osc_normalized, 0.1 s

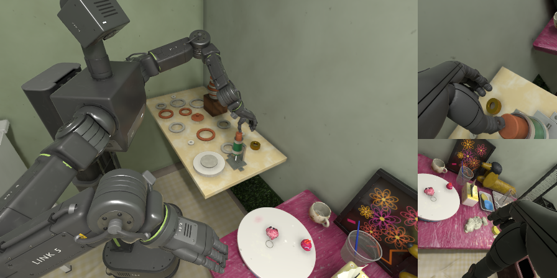R 384 -443 1146, 0 0 -100, 100 0 0, 81, tips 13 -10 103, 18 89 104, 3 90 105, -11 90 102, -24 88 86. L 551 148 992, 1 0 -100, -96 -27 -1, 42, tips 12 -12 104, 18 -67 106, 3 -67 105, -11 -67 102, -23 -69 92. Base. Camera 411 -611 1574, -3 76 -65, 100 5 2

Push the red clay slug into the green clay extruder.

[-0.003, -0.001, 0.001, 0.000, 0.000, 0.000, -1.00, 0.000, 0.000, 0.000, 0.000, 0.000, 0.000, 0.000, 0.000, 0.000, 0.000, 0.000, 0.000, 0.000, 0.000, 0.000, 0.000, -0.001, -0.018, 0.000, 0.000, 0.000, -0.05, 0.000, 0.000, 0.000, 0.000, 0.000, 0.000, 0.000, 0.000, 0.000, 0.000, 0.000, 0.000, 0.000, 0.000, 0.000, 0.000, 0.000, 0.000]
